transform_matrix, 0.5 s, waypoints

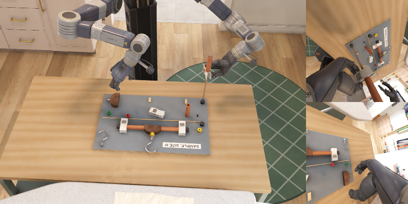R 425 -283 186, -35 12 -93, 27 -94 -22, 56, tips 15 11 124, 24 82 125, 6 82 125, -10 40 66, -21 39 60. L 501 91 215, -20 -98 -2, -4 -1 100, 24, tips 15 -27 124, 23 -65 125, 6 -65 125, -10 -43 56, -22 -41 51. Base. Camera 1444 -514 1266, -61 22 -76, 34 94 0
right matrix: 0.898 0.269 -0.348 0.425 0.327 -0.938 0.118 -0.283 -0.295 -0.220 -0.930 0.186; gripper: 0.056; thumb: 0.015 0.011 0.124; index: 0.024 0.082 0.125; middle: 0.006 0.082 0.125; ring: -0.010 0.040 0.066; little: -0.021 0.039 0.060
left matrix: 0.979 -0.042 -0.202 0.501 -0.203 -0.014 -0.979 0.091 0.038 0.999 -0.023 0.215; gripper: 0.024; thumb: 0.015 -0.027 0.124; index: 0.023 -0.065 0.125; middle: 0.006 -0.065 0.125; ring: -0.010 -0.043 0.056; little: -0.022 -0.041 0.051
base: 0.000 0.000 0.000

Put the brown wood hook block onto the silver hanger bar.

right matrix: 0.939 -0.158 -0.305 0.399 -0.148 -0.987 0.054 -0.332 -0.310 -0.006 -0.951 0.058; thumb: 0.015 0.012 0.124
left matrix: 0.979 -0.041 -0.202 0.501 -0.203 -0.014 -0.979 0.092 0.038 0.999 -0.022 0.215; gripper: 0.009; thumb: 0.016 -0.050 0.117; index: 0.023 -0.054 0.121; middle: 0.005 -0.053 0.119; little: -0.021 -0.041 0.052
